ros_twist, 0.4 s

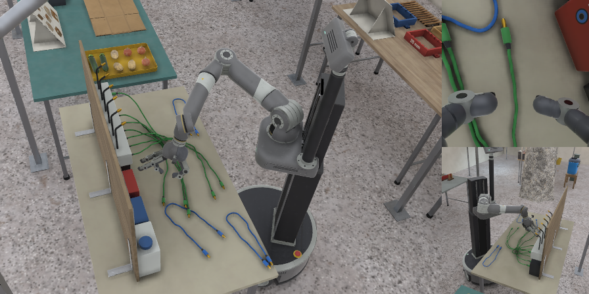R 542 266 882, 20 31 -93, 98 3 22, 40, tips 0 -33 158, 30 122 159, 0 30 160, -30 125 157. Base. Camera 231 1498 2454, 5 -68 -73, -98 -17 9

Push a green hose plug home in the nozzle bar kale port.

twist: {linear: {x: 0.032, y: 0.003, z: 0.000}, angular: {x: 0.10, y: -0.16, z: -0.69}}
gripper: {position: 0.040}
thumb: {thumb_x: 0.000, thumb_y: 0.000, thumb_z: 0.000}
index: {index_x: 0.000, index_y: 0.000, index_z: 0.000}
middle: {middle_x: 0.000, middle_y: 0.000, middle_z: 0.000}
ring: {ring_x: 0.000, ring_y: 0.000, ring_z: 0.000}
cmd_vel: {linear: {x: 0.000, y: 0.000}, angular: {z: 0.000}}
